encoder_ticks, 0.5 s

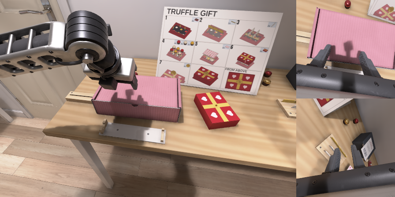R joints 121 85 -122 110 -119 50 -36, 516 -441 939, 73 -11 -68, 64 -26 73, 27. L joints 81 46 -74 127 -119 95 75, 440 145 928, 51 -1 -86, -2 -100 0, 69. Torso joints 322. Base. Head 9 45. Camera 121 13 1198, 70 11 -70, 16 -99 0
3428,3012,657,3295,695,2615,1637,27,2974,2569,1211,3496,697,3128,2907,69,322,0,0,2048,2153,2556

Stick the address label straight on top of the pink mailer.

3328,2923,662,2955,950,2425,1223,30,2932,2889,1292,3557,813,2961,2618,69,322,0,0,2048,2152,2556
